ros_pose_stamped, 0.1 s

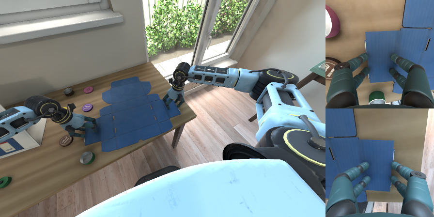R 462 -212 19, 0 13 -99, 0 -99 -13, 46, tips 19 -30 131, 19 32 131, -19 32 131, -19 -30 131. L 460 249 20, 0 -13 -99, 0 -99 13, 46, tips 19 30 131, 19 -32 132, -19 -31 132, -19 30 131. Base. Head -20 55. Camera 121 -25 535, 53 -20 -82, -35 -94 0
right_pose: {position: {x: 0.4616, y: -0.2121, z: 0.0194}, orientation: {x: -0.998, y: 0.000, z: 0.000, w: 0.067}}
right_gripper: {position: 0.0459}
right_thumb: {thumb_x: 0.0186, thumb_y: -0.0304, thumb_z: 0.1308}
right_index: {index_x: 0.0186, index_y: 0.0317, index_z: 0.1314}
right_middle: {middle_x: -0.0186, middle_y: 0.0318, middle_z: 0.1314}
right_ring: {ring_x: -0.0186, ring_y: -0.0301, ring_z: 0.1311}
left_pose: {position: {x: 0.4598, y: 0.2485, z: 0.0199}, orientation: {x: 0.998, y: -0.001, z: 0.002, w: 0.065}}
left_gripper: {position: 0.0456}
left_thumb: {thumb_x: 0.0186, thumb_y: 0.0297, thumb_z: 0.1307}
left_index: {index_x: 0.0186, index_y: -0.0321, index_z: 0.1322}
left_middle: {middle_x: -0.0186, middle_y: -0.0315, middle_z: 0.1320}
left_ring: {ring_x: -0.0186, ring_y: 0.0298, ring_z: 0.1310}
base: {forward: 0.0000, left: 0.0000, turn_left: 0.000}
head: {pan: -0.355, tilt: 0.965}

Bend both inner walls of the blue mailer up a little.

right_pose: {position: {x: 0.4611, y: -0.2040, z: 0.0199}, orientation: {x: -0.998, y: 0.000, z: 0.000, w: 0.070}}
right_gripper: {position: 0.0454}
right_thumb: {thumb_x: 0.0186, thumb_y: -0.0306, thumb_z: 0.1305}
right_index: {index_x: 0.0186, index_y: 0.0309, index_z: 0.1311}
right_middle: {middle_x: -0.0186, middle_y: 0.0308, middle_z: 0.1314}
right_ring: {ring_x: -0.0186, ring_y: -0.0309, ring_z: 0.1311}
left_pose: {position: {x: 0.4584, y: 0.2398, z: 0.0193}, orientation: {x: 0.998, y: 0.003, z: 0.000, w: 0.069}}
left_gripper: {position: 0.0444}
left_thumb: {thumb_x: 0.0186, thumb_y: 0.0304, thumb_z: 0.1304}
left_index: {index_x: 0.0186, index_y: -0.0301, index_z: 0.1312}
left_middle: {middle_x: -0.0186, middle_y: -0.0305, middle_z: 0.1321}
left_ring: {ring_x: -0.0186, ring_y: 0.0305, ring_z: 0.1310}
base: {forward: 0.0000, left: 0.0001, turn_left: 0.000}
